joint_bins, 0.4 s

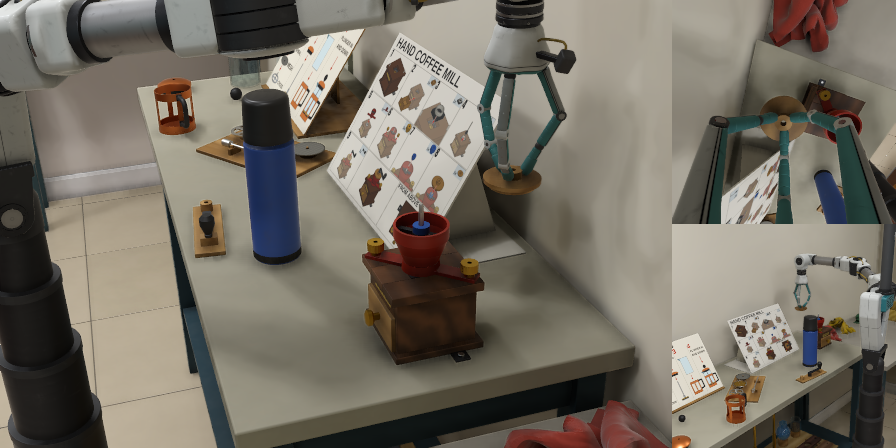R joints 109 53 -111 52 -78 91 20, 631 -478 237, 1 0 -100, -93 37 -1, 20, tips 0 -17 198, 14 8 198, -14 9 198. Torso joints 471. Base. Camera -64 -1376 733, 38 80 -46, 90 -44 -4

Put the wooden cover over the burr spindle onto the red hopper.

152 170 125 202 119 138 123 8 128 128 128 128 128 128 128 128 128 128 128 128 128
